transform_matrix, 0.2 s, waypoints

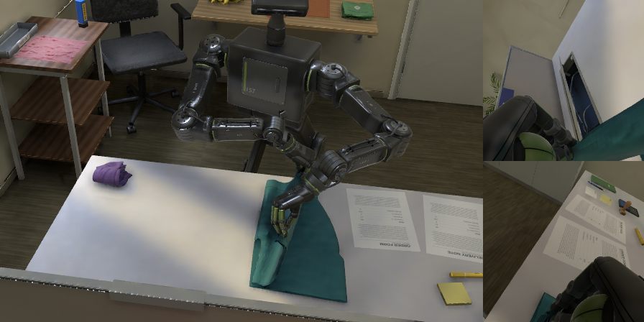R 194 201 848, -21 -5 -98, -26 97 0, 0, tips 14 37 125, 21 50 126, 4 51 126, -13 47 122, -28 49 109. L 611 288 953, 41 13 -90, -43 90 -7, 0, tips 14 -45 124, 23 -55 127, 4 -45 124, -13 -47 122, -28 -49 109. Base. Camera 1703 622 2027, -74 -32 -60, -42 91 4
right matrix: -0.943 -0.262 -0.207 0.194 -0.256 0.965 -0.053 0.201 0.213 0.003 -0.977 0.848; gripper: 0.000; thumb: 0.014 0.037 0.125; index: 0.021 0.050 0.126; middle: 0.004 0.051 0.126; ring: -0.013 0.047 0.122; little: -0.028 0.049 0.109
left matrix: -0.803 -0.429 0.413 0.611 -0.416 0.901 0.126 0.288 -0.426 -0.071 -0.902 0.953; gripper: 0.000; thumb: 0.014 -0.045 0.124; index: 0.023 -0.055 0.127; middle: 0.004 -0.045 0.124; ring: -0.013 -0.047 0.122; little: -0.028 -0.049 0.109
base: 0.000 0.000 0.000

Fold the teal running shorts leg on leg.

right matrix: -0.943 -0.261 -0.208 0.194 -0.256 0.965 -0.053 0.200 0.214 0.003 -0.977 0.849; thumb: 0.023 0.089 0.091; index: 0.017 0.021 0.109; middle: 0.005 0.036 0.117; ring: -0.013 0.048 0.122; little: -0.027 0.050 0.109
left matrix: -0.803 -0.429 0.414 0.611 -0.416 0.900 0.127 0.287 -0.427 -0.070 -0.902 0.955; thumb: 0.023 -0.090 0.092; index: 0.018 -0.021 0.109; middle: 0.005 -0.036 0.117
